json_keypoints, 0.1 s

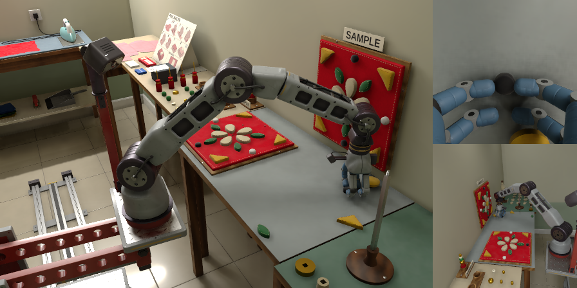R 916 -306 0, 0 0 -100, 40 92 0, 19, tips 18 -18 129, 18 18 129, -18 15 129, -18 -15 129. Base. Camera 206 -1093 756, 28 82 -50, 93 -35 -5
{"arm": {"points": [916.4, -306.1, 119.8, 908.1, -324.4, -0.1, 923.9, -288.5, -0.3], "thumb": [18.2, -17.5, 128.9], "index": [18.4, 17.6, 129.0], "middle": [-18.4, 15.1, 128.8], "ring": [-18.4, -15.4, 128.7]}, "base": [0.0, 0.0, 0.000]}

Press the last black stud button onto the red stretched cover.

{"arm": {"points": [916.3, -306.1, 119.4, 911.2, -317.5, -0.6, 920.9, -295.4, -0.7], "thumb": [18.2, -14.5, 129.2], "index": [18.4, 13.2, 128.7], "middle": [-18.4, 11.7, 128.5], "ring": [-18.4, -13.0, 128.5]}}
